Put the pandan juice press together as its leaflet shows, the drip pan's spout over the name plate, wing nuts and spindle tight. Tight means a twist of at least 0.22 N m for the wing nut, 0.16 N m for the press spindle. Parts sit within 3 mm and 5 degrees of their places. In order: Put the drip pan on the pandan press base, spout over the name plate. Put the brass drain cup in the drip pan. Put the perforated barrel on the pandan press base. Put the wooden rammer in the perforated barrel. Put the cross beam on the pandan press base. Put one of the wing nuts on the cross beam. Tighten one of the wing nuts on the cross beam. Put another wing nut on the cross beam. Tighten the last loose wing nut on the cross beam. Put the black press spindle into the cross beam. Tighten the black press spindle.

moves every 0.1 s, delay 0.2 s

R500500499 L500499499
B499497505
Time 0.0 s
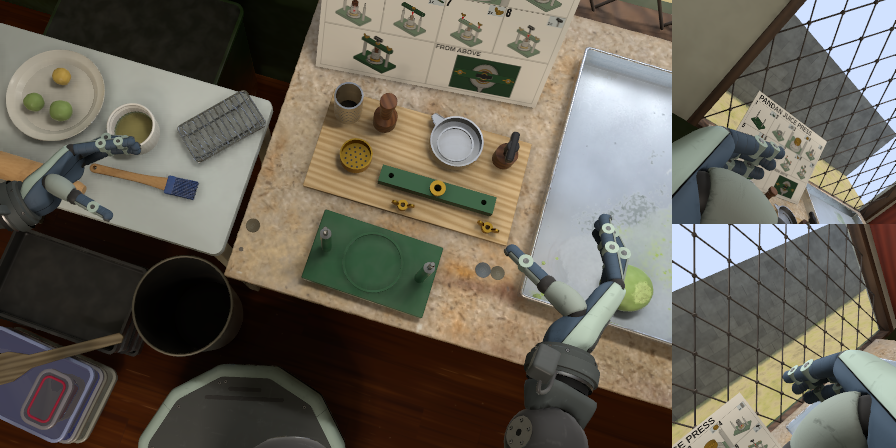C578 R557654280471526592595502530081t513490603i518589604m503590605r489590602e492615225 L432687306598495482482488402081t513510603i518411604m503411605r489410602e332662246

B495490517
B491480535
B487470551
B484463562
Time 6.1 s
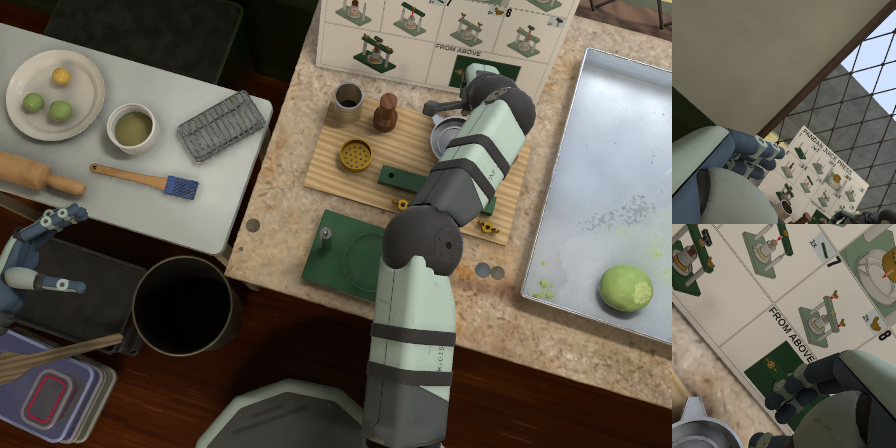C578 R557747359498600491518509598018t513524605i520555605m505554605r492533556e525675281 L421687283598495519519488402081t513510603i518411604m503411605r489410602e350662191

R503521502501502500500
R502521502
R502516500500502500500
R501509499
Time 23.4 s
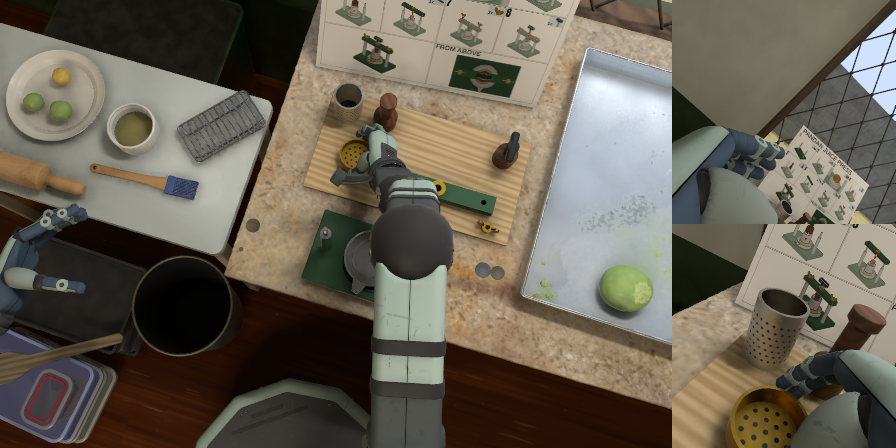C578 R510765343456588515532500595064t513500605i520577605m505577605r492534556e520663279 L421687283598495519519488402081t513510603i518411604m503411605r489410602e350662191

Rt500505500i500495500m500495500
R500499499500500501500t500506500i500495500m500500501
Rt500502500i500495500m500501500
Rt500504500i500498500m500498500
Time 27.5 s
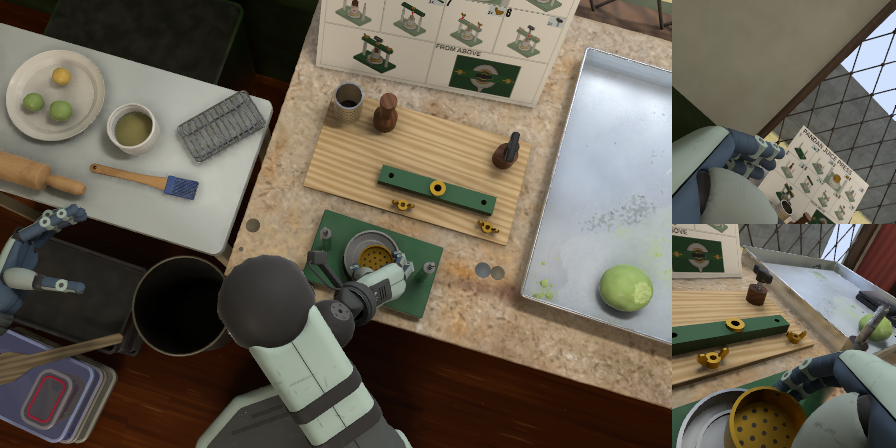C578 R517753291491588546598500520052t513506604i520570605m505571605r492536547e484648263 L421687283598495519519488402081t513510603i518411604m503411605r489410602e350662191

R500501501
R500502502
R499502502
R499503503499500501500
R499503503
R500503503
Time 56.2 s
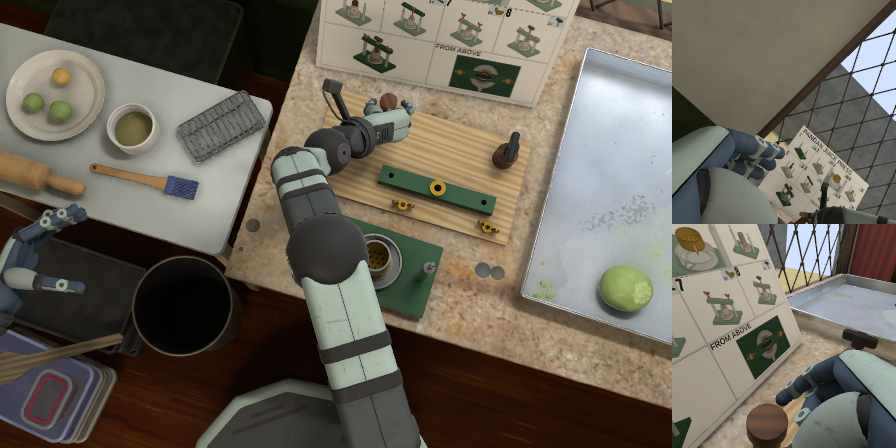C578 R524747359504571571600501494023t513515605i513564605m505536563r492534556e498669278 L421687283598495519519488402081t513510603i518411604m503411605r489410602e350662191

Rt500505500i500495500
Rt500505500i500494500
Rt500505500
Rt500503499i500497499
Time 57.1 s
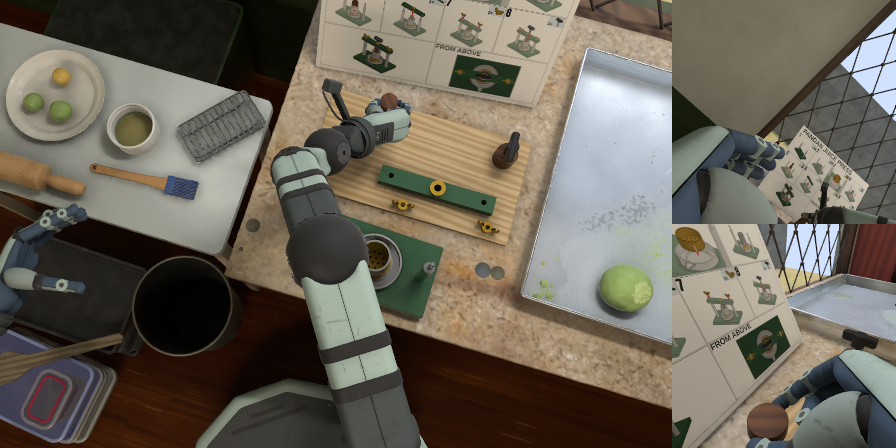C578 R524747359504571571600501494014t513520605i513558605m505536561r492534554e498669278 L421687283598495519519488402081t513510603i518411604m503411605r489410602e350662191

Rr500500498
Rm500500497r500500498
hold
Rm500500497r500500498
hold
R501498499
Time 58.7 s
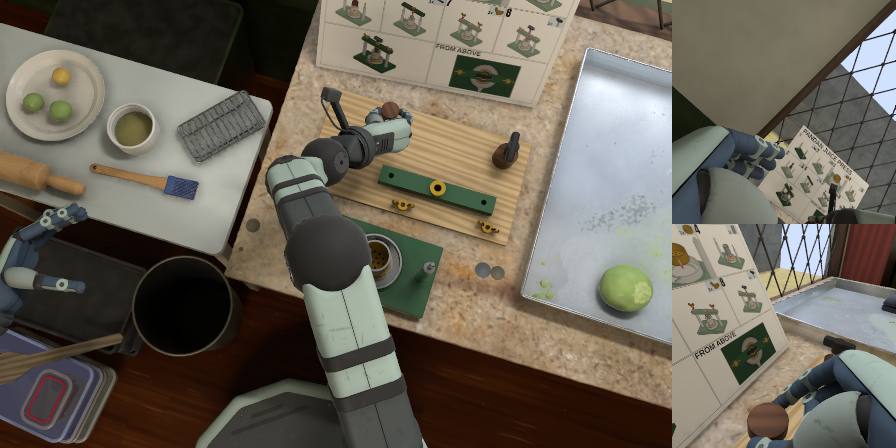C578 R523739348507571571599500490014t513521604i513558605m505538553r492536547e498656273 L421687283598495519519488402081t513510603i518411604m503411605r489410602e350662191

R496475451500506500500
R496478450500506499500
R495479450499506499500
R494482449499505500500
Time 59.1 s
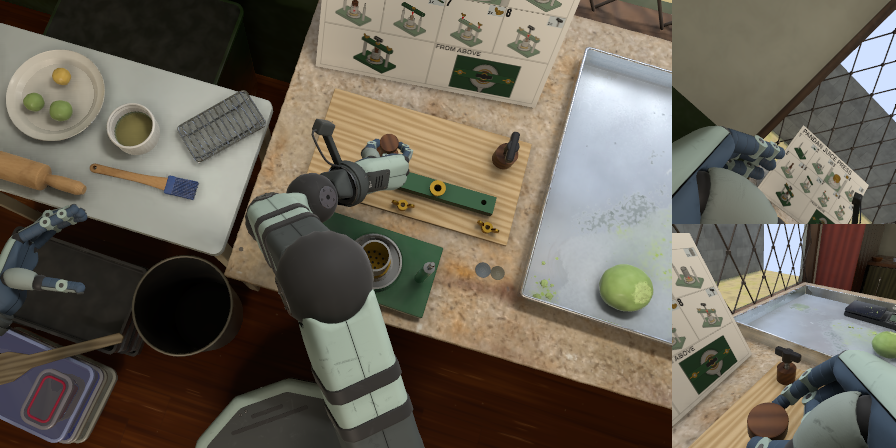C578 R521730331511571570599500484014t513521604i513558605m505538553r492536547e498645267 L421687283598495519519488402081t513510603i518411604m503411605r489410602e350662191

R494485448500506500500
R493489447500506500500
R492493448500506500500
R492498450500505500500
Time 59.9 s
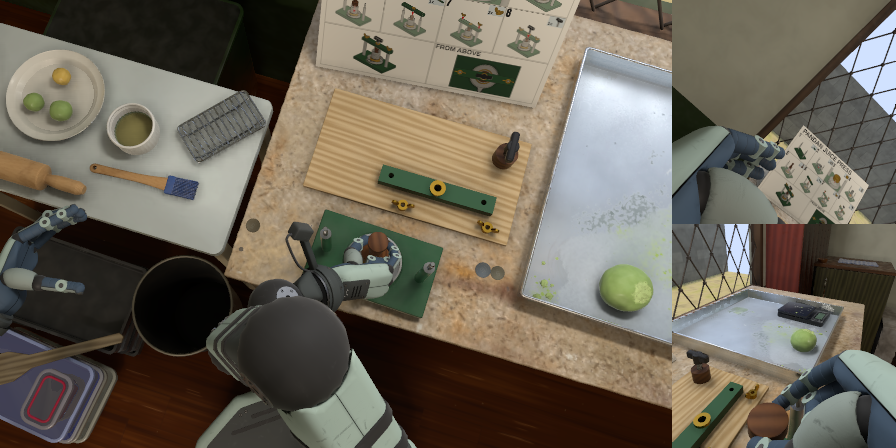C578 R514721288522571567595500469014t513521604i513558605m505538553r492536547e490631250 L421687283598495519519488402081t513510603i518411604m503411605r489410602e350662191

hold
hold
hold
hold
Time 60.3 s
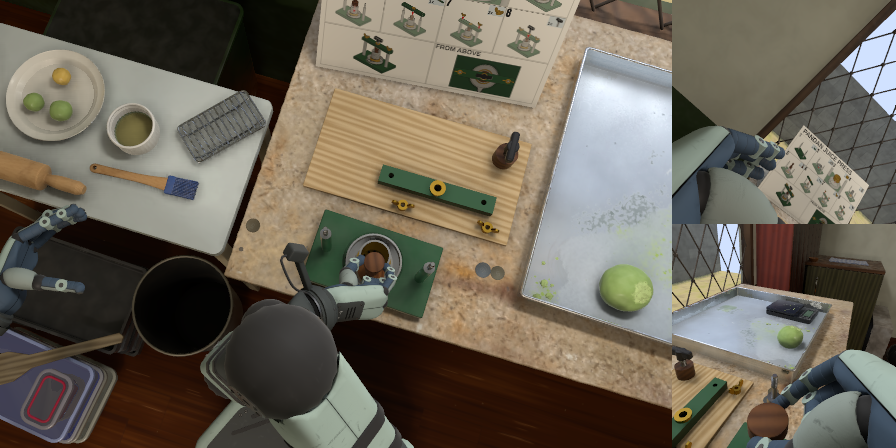C578 R513722285523571567595500468014t513521604i513558605m505538553r492536547e489631249 L421687283598495519519488402081t513510603i518411604m503411605r489410602e350662192

hold
R502500500
hold
hold
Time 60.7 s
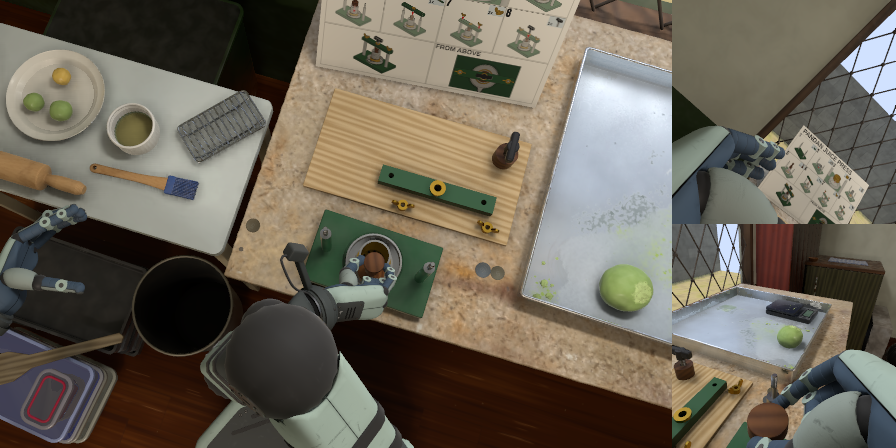C578 R513722285523571567595500468014t513521604i513558605m505538553r492536547e489631249 L421687283598495519519488402081t513510603i518411604m503411605r489410602e350662191

R501500499
hold
hold
R501500501
R502500502
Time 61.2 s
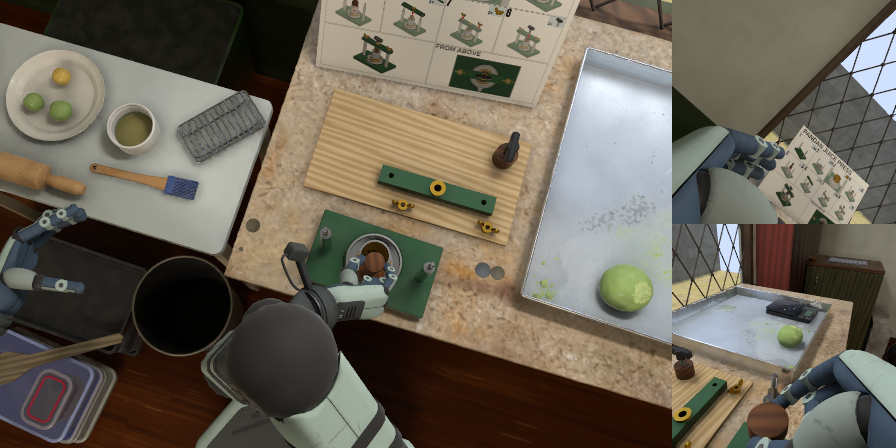C578 R513722285523571567595500468014t513521604i513558605m505538553r492536547e489631249 L421687283598495519519488402081t513510603i518411604m503411605r489410602e350662191

R502500504
R503500504
R503500505
R503500505
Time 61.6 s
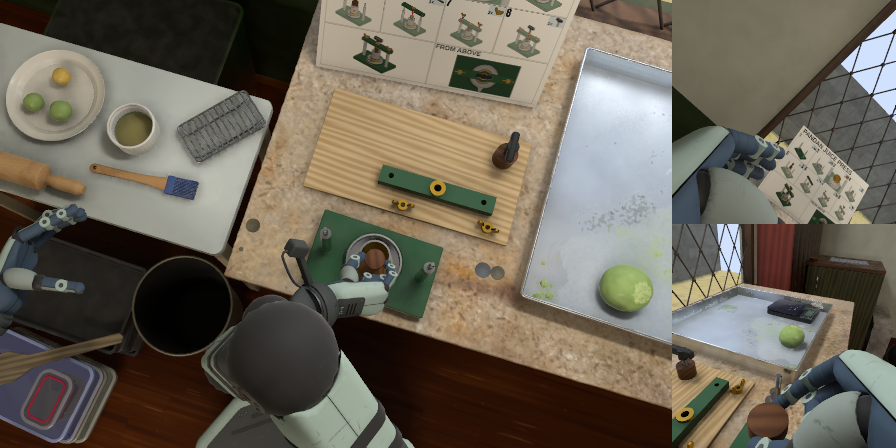C578 R514723286522571567595500468014t513521604i513558605m505538553r492536547e490631250 L421687283598495519519488402081t513510603i518411604m503411605r489410602e350662191

R502500505
R502500504
R502500504
R502501505
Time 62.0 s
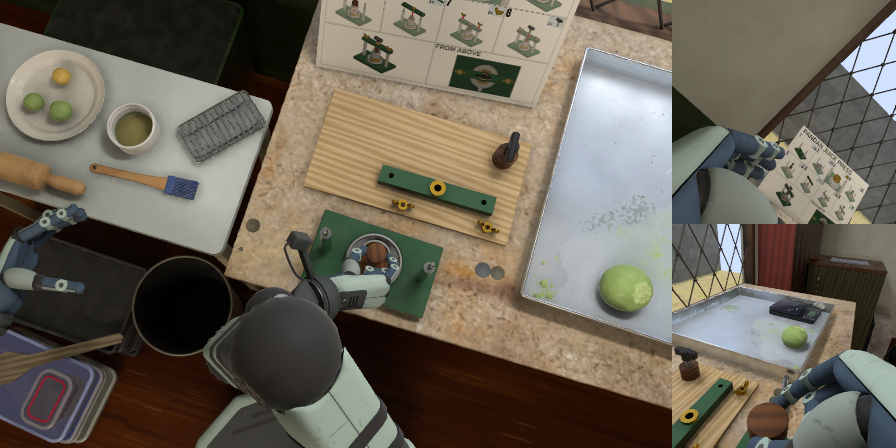C578 R514723289523571567595500468014t513521604i513558605m505538553r492536547e490632251 L421687283598495519519488402081t513510603i518411604m503411605r489410602e350662191

R502501505
R503502504
R503503503
R502504502
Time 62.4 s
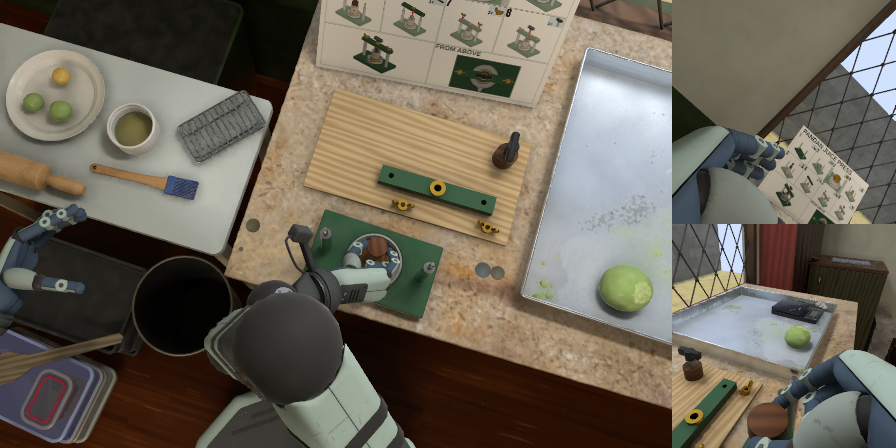C578 R515723291523571567595500468014t513521604i513558605m505538553r492536547e490633252 L421687283598495519519488402081t513510603i518411604m503411605r489410602e350662191

R501504501
R501503500
R501503499
R501503499
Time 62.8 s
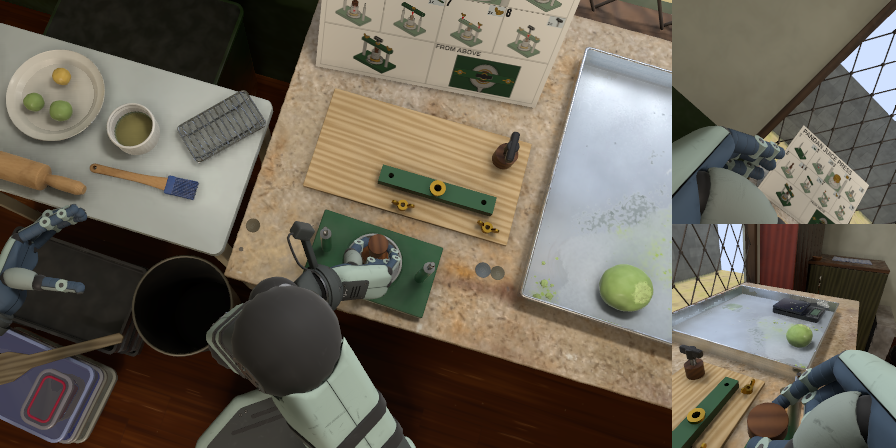C578 R515725292523571567595500468014t513521604i513558605m505538553r492536547e490634254 L421687283598495519519488402081t513510603i518411604m503411605r489410602e350662191

R501504499
R501505499
R501505499
R501503499
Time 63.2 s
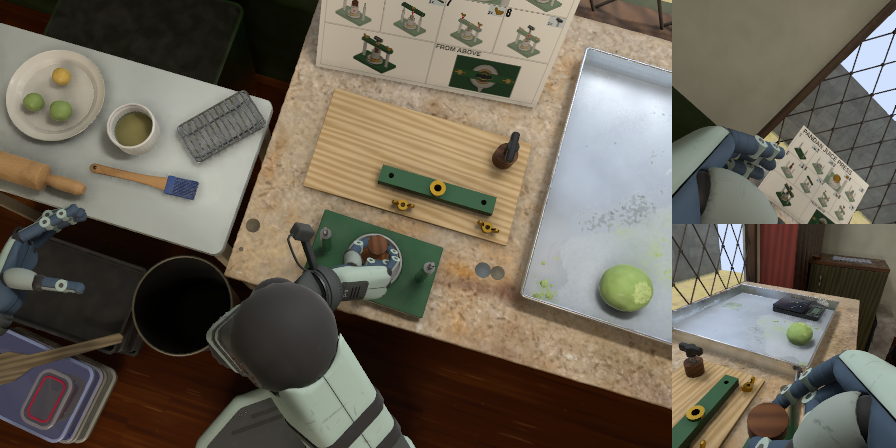C578 R515727292523571567595500468014t513521604i513558605m505538553r492536547e489636255 L421687283598495519519488402081t513510603i518411604m503411605r489410602e350662191

hold
hold
hold
R502504500
R501508500
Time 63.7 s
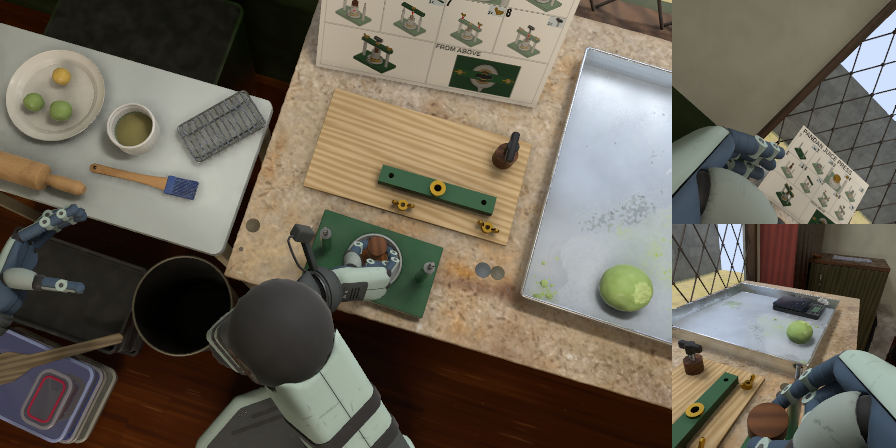C578 R515728292523571567595500468014t513521604i513558605m505538553r492536547e489636255 L421687283598495519519488402081t513510603i518411604m503411605r489410602e350662191

R501514499
R501517499
R501519499499500501500
R501519499
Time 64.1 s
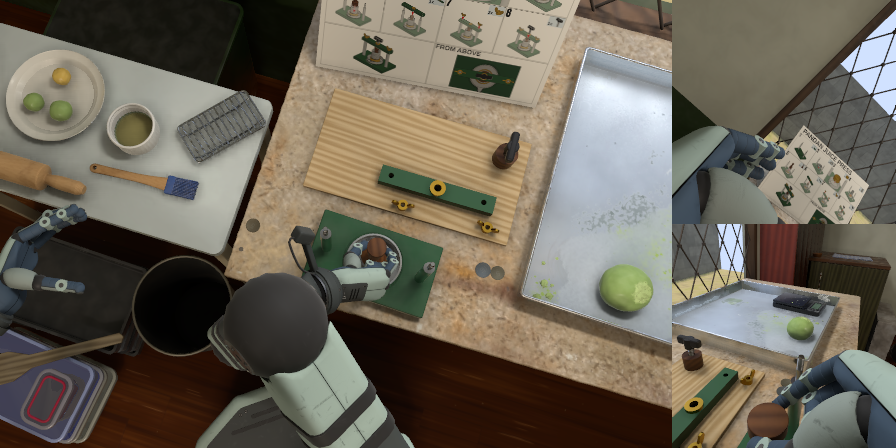C578 R515732292523571567595500468014t513521604i513558605m505538553r492536547e487639257 L421687283598495519519488402081t513510603i518411604m503411605r489410602e350662191

R501518498
R501516498
R501512499
R501508499
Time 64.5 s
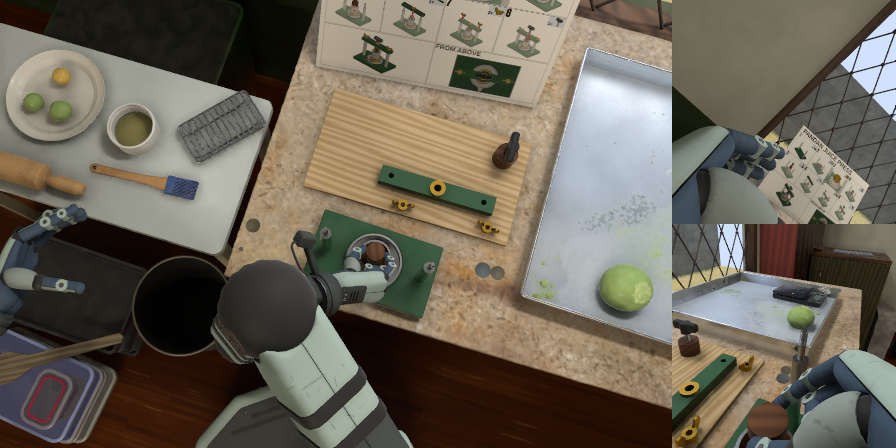C578 R515741292523572566595500468014t513521604i513558605m505538553r492536547e484647262 L421687283598495519519488402081t513510603i518411604m503411605r489410602e350662191

R501504499
R501502499
hold
hold
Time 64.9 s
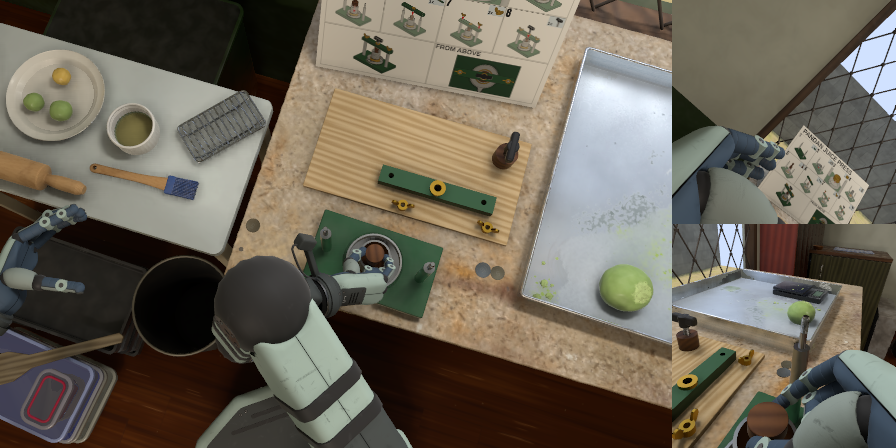C578 R515743292523572566595500468014t513521604i513558605m505538553r492536547e483649263 L421687283598495519519488402081t513510603i518411604m503411605r489410602e350662191

Rt501511498i501489497
R501500499t500504499i500496499
Rt500499500i500501500
R501499500
R502497500499498500500t500499500i500501500
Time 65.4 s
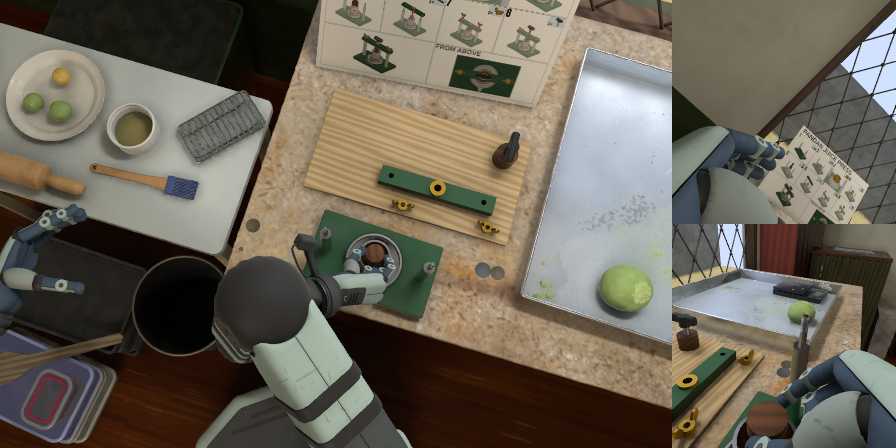C578 R515743292522572566595500468015t514521605i513559605m505538553r492536547e483650263 L421687283598495519519488402081t513510603i518411604m503411605r489410602e350662191

R503493501498495501500t500499500
R507484505495488502500t500497500i500503500
R512477510491481502500t500493500i500506500m500499503r500499502
R520478516487475502500t499493500m500499506r500499504
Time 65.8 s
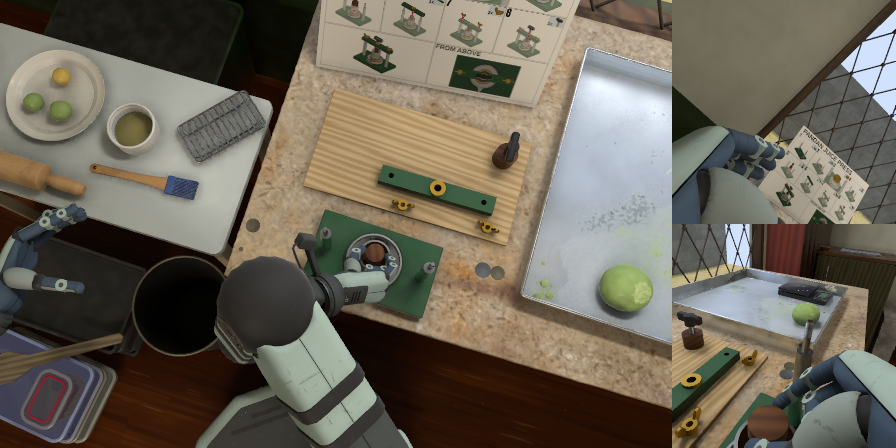C578 R515740293516574565597500476018t514519605i513561605m505538553r492536547e486645261 L421687283598495519519488402081t513510603i518411604m503411605r489410602e350662191

R525483523485471501500m500498506r500499505
R528493528485470500500m500500505r500499505
R529501530485469498500i499501500m500500504r500499504
R528508531486469496500m500501503r500499503
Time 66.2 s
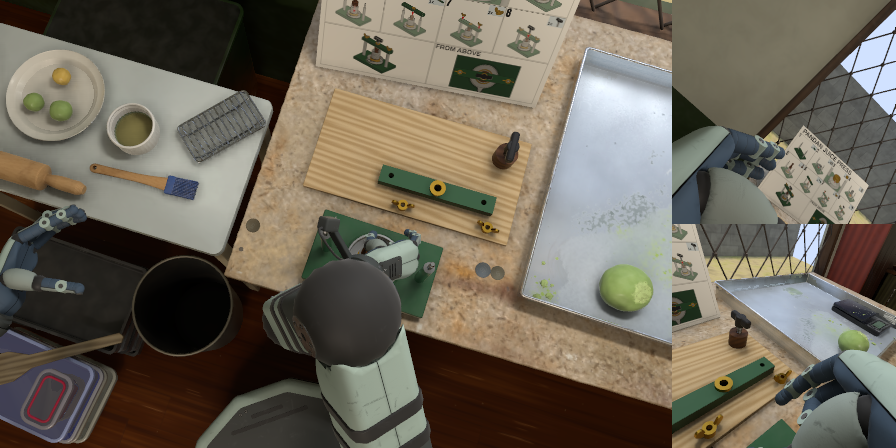C578 R522733300494585553600501510026t513512605i513566605m505536558r492535551e503634259 L421687283598495519519488402081t513510603i518411604m503411605r489410602e350662191

R526512530486469495500
R524517528486469493500r500500501
R523521526487468492500
R521524525489469490500
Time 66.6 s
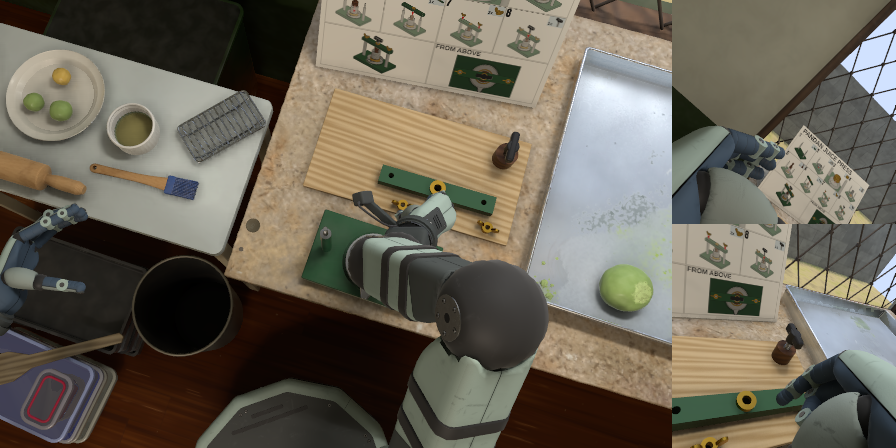C578 R534739313481595525583502556027t513512605i512567605m505537562r492534555e538635259 L421687283598495519519488402081t513510603i518411604m503411605r489410602e350662191

R519526524490469489500
R515528521491469489500
R513528518492471489500
R509523512494478491500
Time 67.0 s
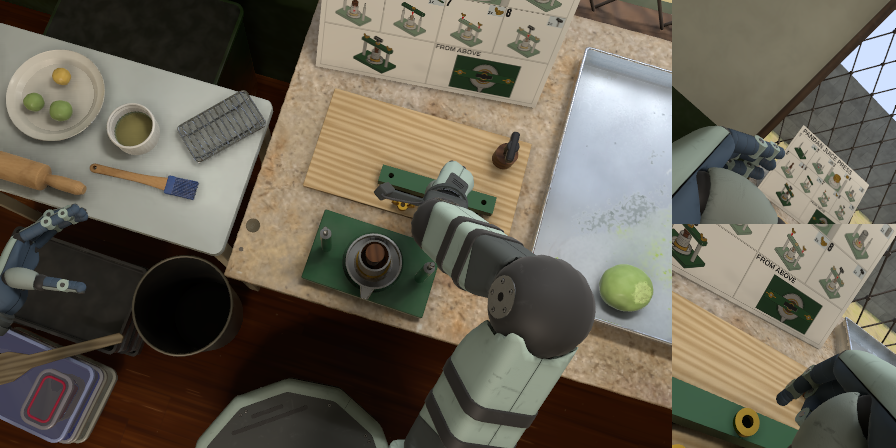C578 R542749322487599506556502583028t513512605i512567605m505537562r492534555e546641261 L421687283598495519519488402081t513510603i518411604m503411605r489410602e350662191

R505515507497485493500
R501507502499492497500
R500501500500497499500
R500499499
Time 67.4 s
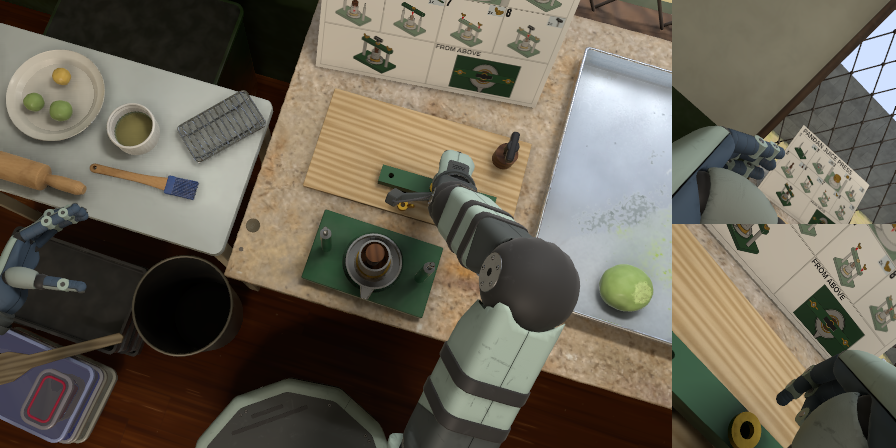C578 R546757327499600497531504595028t513512605i512567605m505537562r492534555e546649267 L421687283598496519519488402081t513510603i518411604m503411605r489410602e350662191

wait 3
R499499498
hold
R499498499
hold
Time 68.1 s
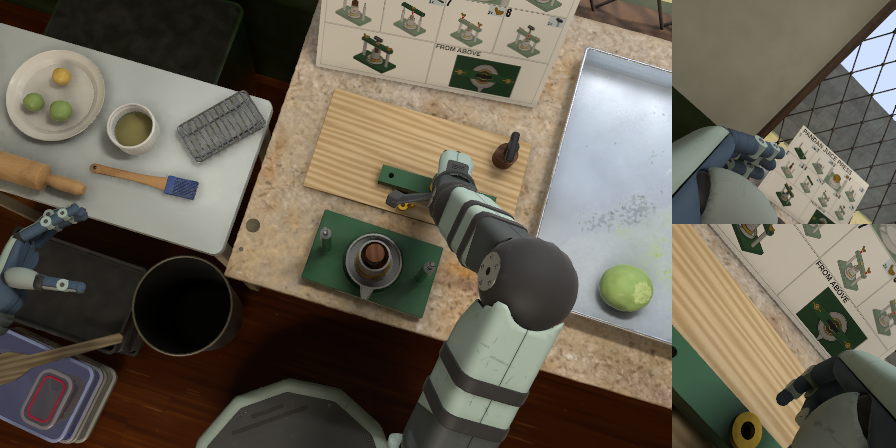C578 R546757327499600496530504595028t513512605i512567605m505537562r492534555e546649267 L421687283598495519519488402081t513510603i518411604m503411605r489410602e350662191

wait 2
Ri500501500m500500501
Rt500495501i501507501m499501510r500499505
Rt500487501i503514501m499508528r499502523
Rt500481499i505519499m498532540r498524543
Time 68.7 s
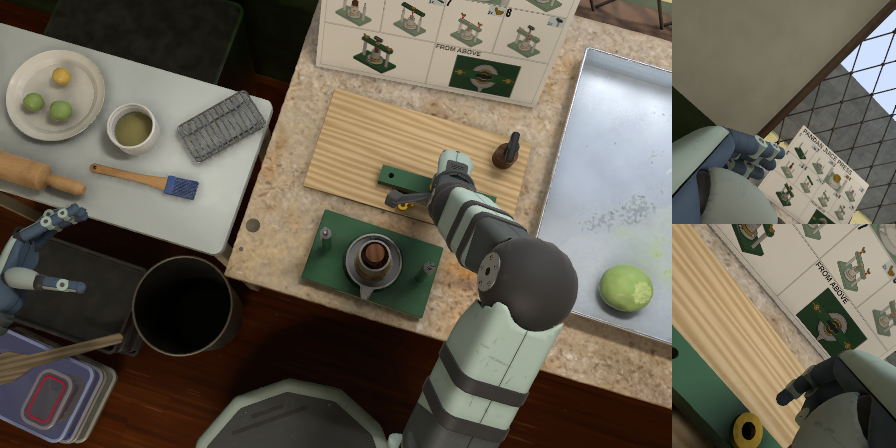C578 R546757327499600496530504595028t513512605i512567605m505537562r492534555e546649267 L421687283598495519519488402081t513510603i518411604m503411605r489410602e350662191

Rt500482498m499550533r497548542
Ri502509498m499546517r499550526
Ri501504499m500524503r500532507
Rm500510499r500515498
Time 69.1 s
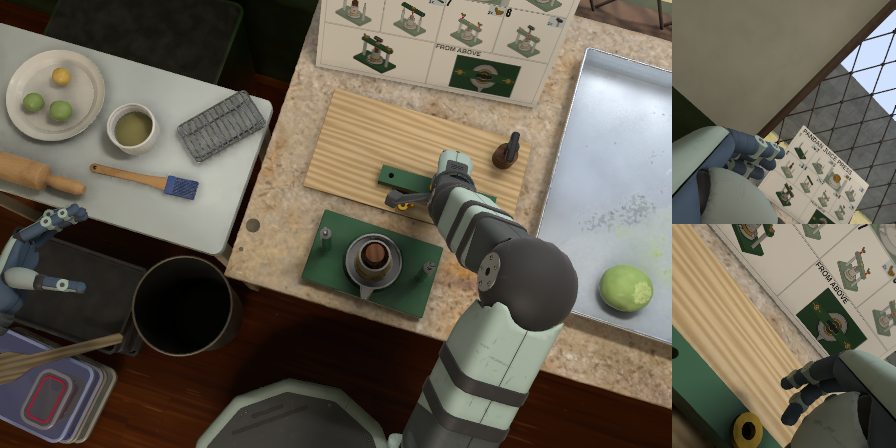C578 R546757327499600496530504595074t513492604i517586605m504572605r489562602e546649267 L421687283598495519519488402081t513510603i518411604m503411605r489410602e350662191

Rr500509498
R500501499t500508501i500497501m500498500r500500499
R500503499t500511501i500493501m500493500r500494500
R500504499t500513501i500490501m500489500r500489500
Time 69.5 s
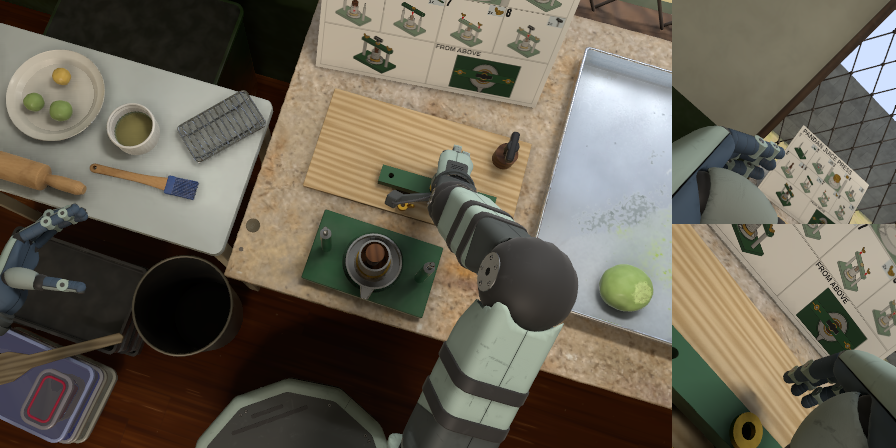C578 R546757327499600496530504595081t513489603i517589604m503588605r490586602e546649267 L421687283598495519519488402081t513510603i518411604m503411605r489410602e350662191

R500505499t500512500i500489500m500488500r500489500
R499507499t500506500i500490500m500488500r500489500
R499507499t500506500i500490500m500495500r500496500
R500507499500501500500t500505500i500495500m500495500r500496500
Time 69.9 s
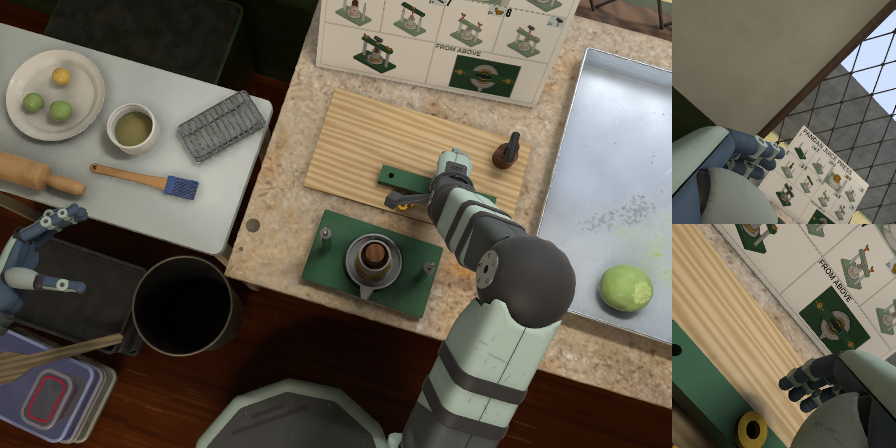C578 R545760327499600496530504595060t513504604i517577605m504576605r490576602e545651268 L421687283598495519519488402081t513510603i518411604m503411605r489410602e350662191

R500507498i500496500m500497500r500498500
R500507498t500505500i501500500m500498500
R500507499t500501500i500499500m500499500
R500507499m500499500e502508503
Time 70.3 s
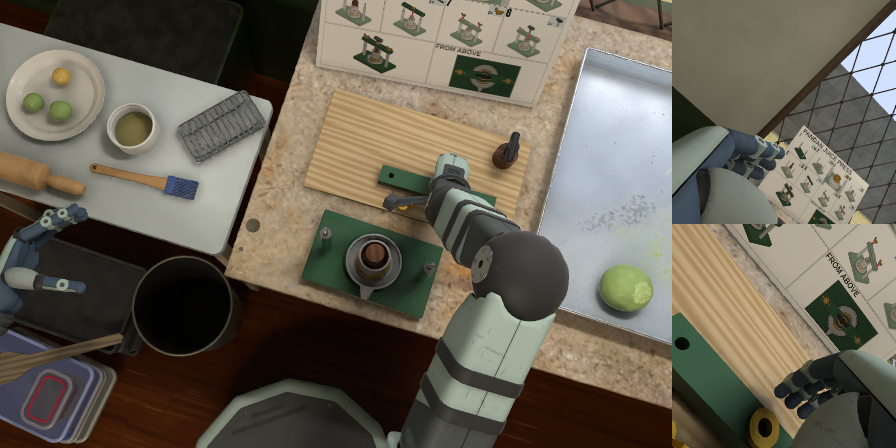C578 R545763327499600496531504595048t513509604i517570605m504570605r490571602e545653270 L421687283598495519519488402081t513510603i518411604m503411605r489410602e350662191

R499506499i500499500
R500505499
R500504499
R500503499
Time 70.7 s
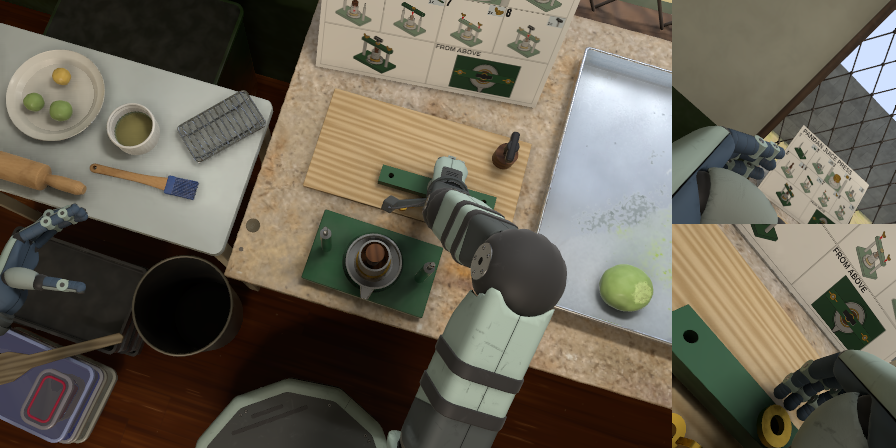C578 R545766327499600496531504595047t513510604i517569605m504569605r490570602e546655271 L421687283598495519519488402081t513510603i518411604m503411605r489410602e350662191

R499502499
R500501499
R500500499
hold
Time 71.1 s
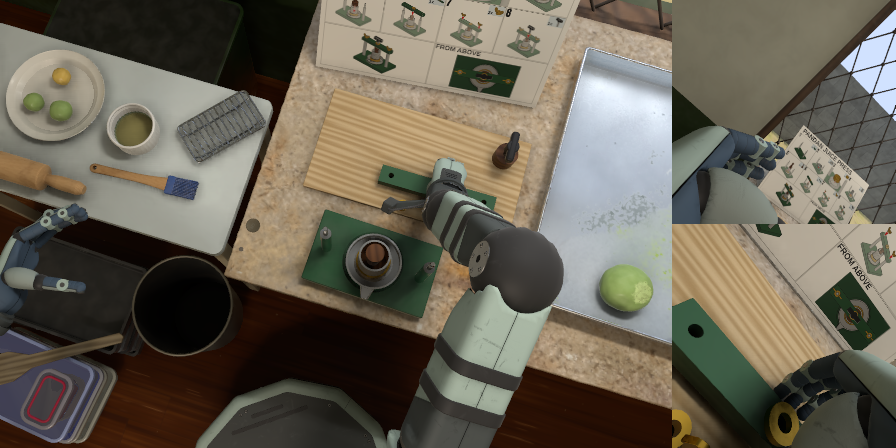C578 R545767327499600496531504595047t513510604i518569606m504569605r490570602e545657271 L421687283598495519519488402081t513510603i518411604m503411605r489410602e350662191

hold
Rt500503500i500497500m500496500r500497500
Rt500505500i500495500m500495500r500495500
Ri500495500m500495500r500495500
Rt500504500i500495500m500495500r500495500
Rt500504500i500494500m500495500r500495500
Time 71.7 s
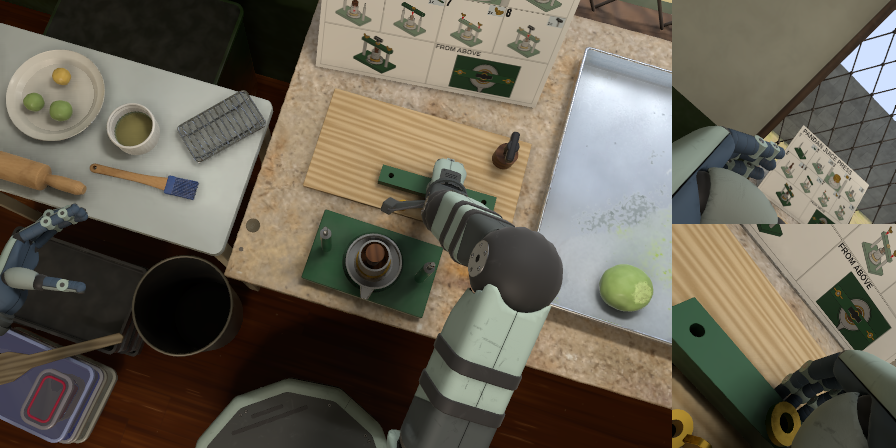C578 R545768327499600496531504595040t513513604i518566606m504565605r490567602e545657271 L421687283598495519519488402081t513510603i518411604m503411605r489410602e350662191

Rt500504500i500494500m500495500r500495500
Rt500504500i500494500m500495500r500494500
Rt500504500i500499500m500499500r500494500
Ri500497499m500499499r500493500
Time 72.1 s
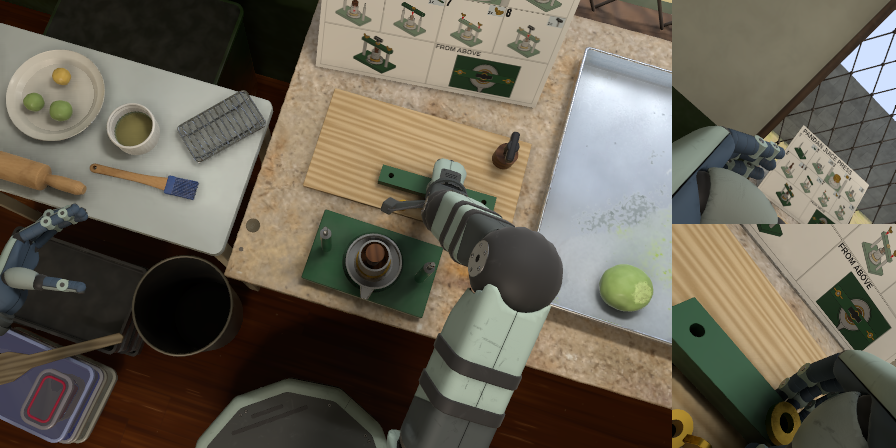C578 R545767327499600496531504595032t513517604i518561606m504561606r490562602e545657271 L421687283598495519519488402081t513510603i518411604m503411605r489410602e350662191

Rt501513497i500492498m500497498r500497499
Rt501521494i499487497m500494498r500496499
Rt502523493i499487496m500494498r500495498
Rt501523493i499486496m500493498r500496499
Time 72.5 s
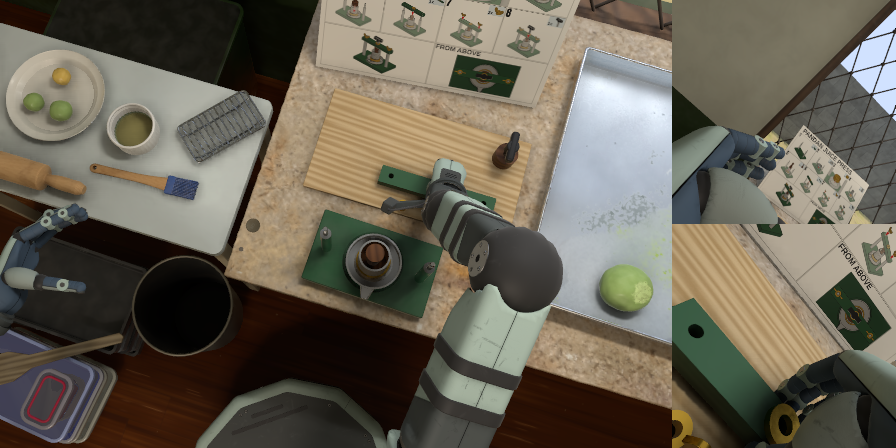C578 R545768327499600496531504595028t513518604i518558605m504559605r489558603e545657271 L421687283598495519519488402081t513510603i518411604m503411605r489410602e350662191

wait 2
R499494498
R496486497501501500500
R491472494501501500500
R486460489
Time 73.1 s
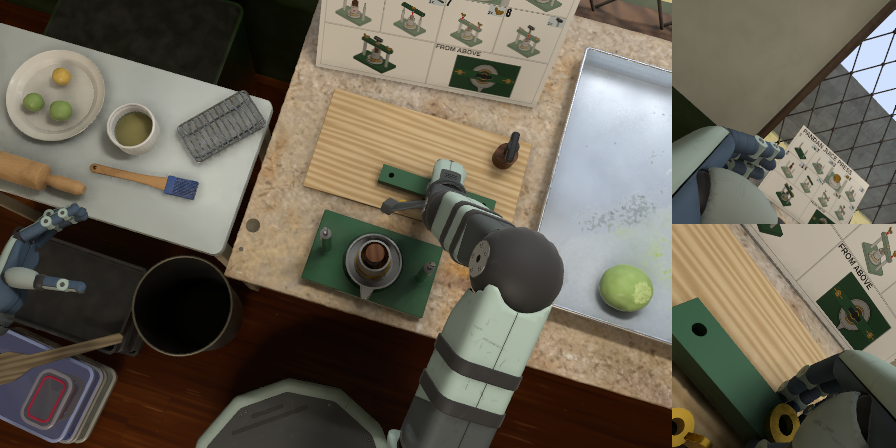C578 R545767326499600496531504595027t513519604i517558605m503558605r489558603e545657271 L421687284598495519519488402081t513510603i518411604m503411605r489410602e350662191

R482452484500501500500
R480451480
R478453476500501499500
R478456472
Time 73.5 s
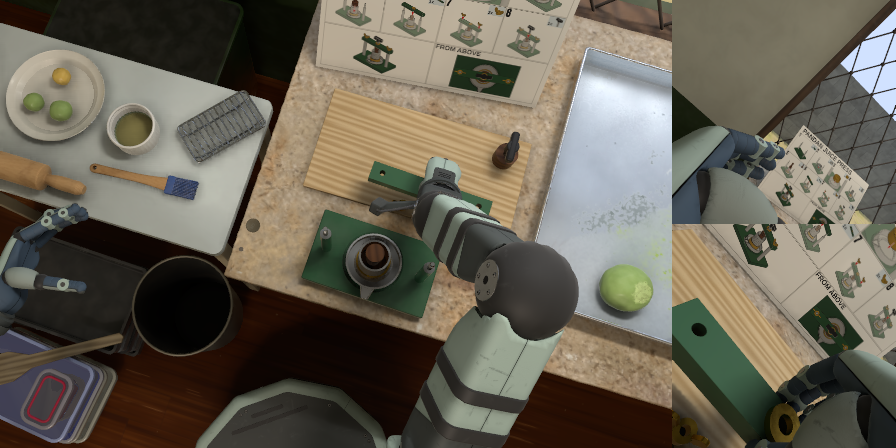C578 R537748320498600497532503595027t513519604i517558605m503558605r489558603e543641262 L421687283598495519519488402081t513510603i518411604m503411605r489410602e350662191

R476460469500501500500
R476464466
R477470464500501500500
R479476465
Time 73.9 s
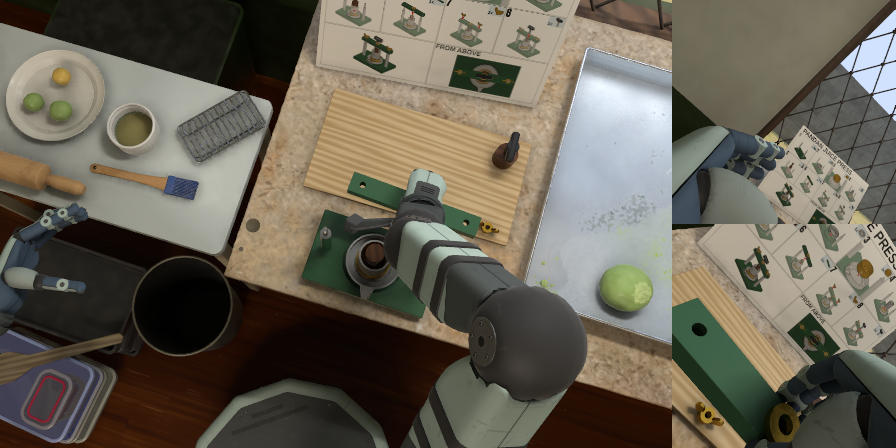C578 R527732308499600497533503594027t513519604i517558605m503558605r489558603e537626249 L421687283598495519519488402081t513510603i518411604m503411605r489410602e350662191

R484485473e489487482
R490492483e494494491
R496497492
hold
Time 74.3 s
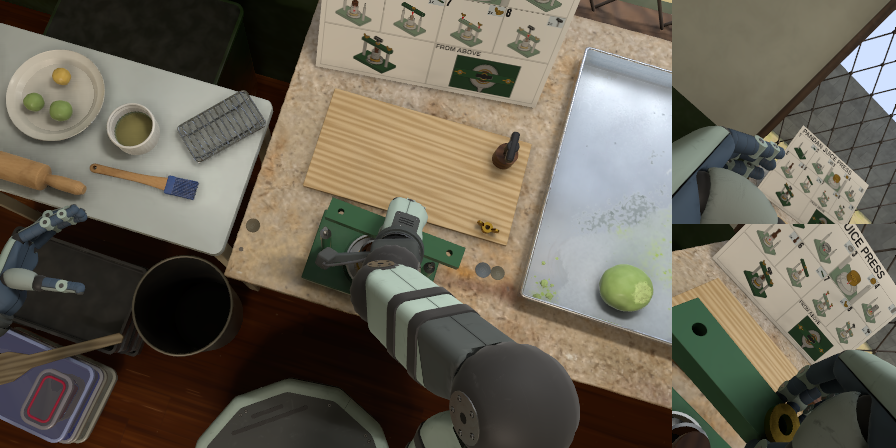C578 R520725297499600498534503594027t513519604i517558605m503558605r489558603e533620241 L421687283598495519519488402081t513510603i518411604m503411605r489410602e350662192

hold
Rt500523493m500494499r501496499
hold
R500497499
R500496499
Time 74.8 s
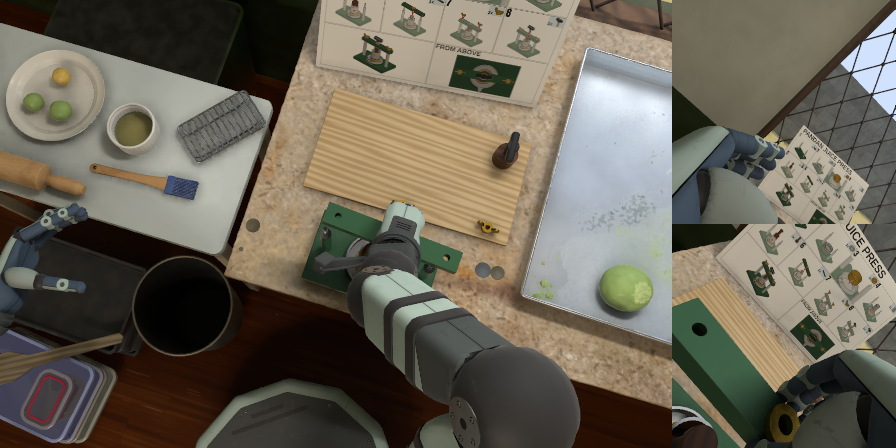C578 R520725296499600497534503594027t513519604i517558605m503558605r489558603e533620240 L421687283598495519519488402081t513510603i518411604m503411605r489410602e350662192

R499496498
R499497498
R498498498500499500500
R497498498
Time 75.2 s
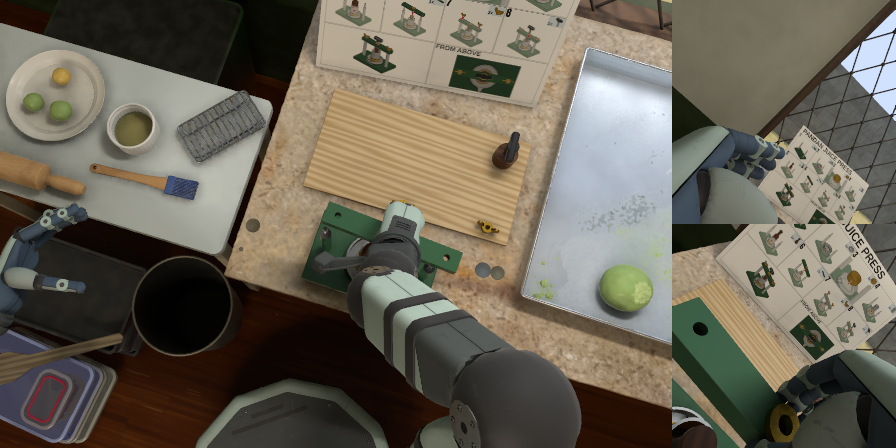C578 R520725296499600497534503594027t513519604i517558605m503558605r490558603e532620240 L421687283598495519519488402081t513510603i518411604m503411605r489410602e350662192

R497498497500499500500
R497498497500499500500
R497498497500499500500
R498498498500499500500t499523493
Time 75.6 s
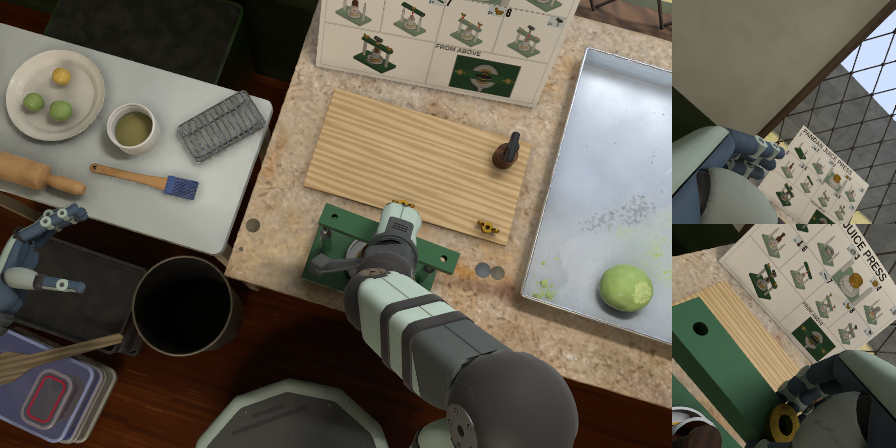C578 R518725296499600497532503595027t513519604i517558605m503558605r490558603e532619239 L421687283598495519519488402081t513510603i518411604m503411605r489410602e350662192

R498498498500499500500
R498498497500498500500
R497499497
R497499497
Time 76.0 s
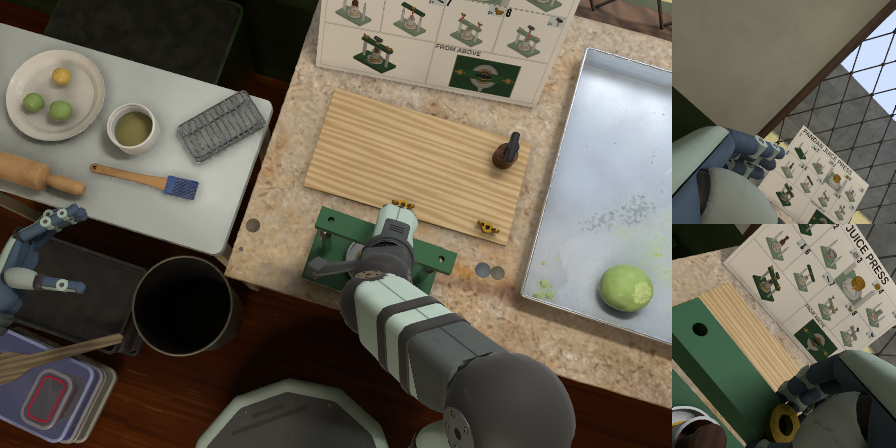C578 R517724295499600497531503595027t513519604i517558605m503558605r490558603e531619239 L421687283598495519519488402081t513510603i518411604m503411605r489410602e350662192

R497499497499499500500
R498498498
R498498498500499500500
R499499498
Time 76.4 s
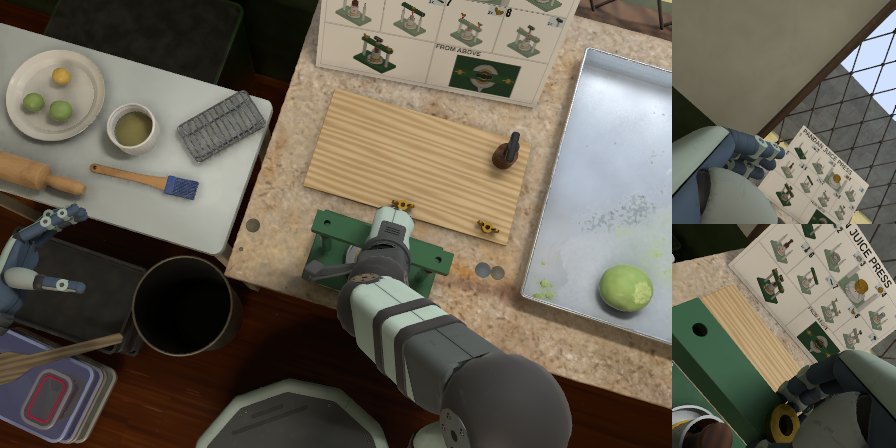C578 R516725294499600496529504596027t513519604i517558605m503558605r490558603e531619239 L421687283598495519519488402081t513510603i518411604m503411605r489410602e350662192

R500501498
R500502499
R501502499
R501501499
